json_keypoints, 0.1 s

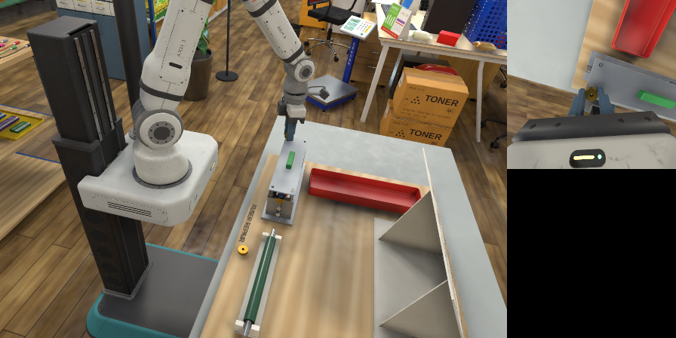R 385 234 139, 1 1 -100, 37 -93 0, 23. Base. Camera 439 -695 733, -13 77 -63, 97 23 7
{"arm": {"points": [383.5, 233.1, 259.1, 376.5, 254.0, 139.2, 392.6, 214.1, 139.0]}, "base": [0.0, 0.0, 0.000]}

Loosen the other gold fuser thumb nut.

{"arm": {"points": [382.3, 233.3, 259.9, 372.4, 261.1, 140.0, 394.2, 207.3, 139.8]}, "base": [0.1, 0.0, 0.000]}
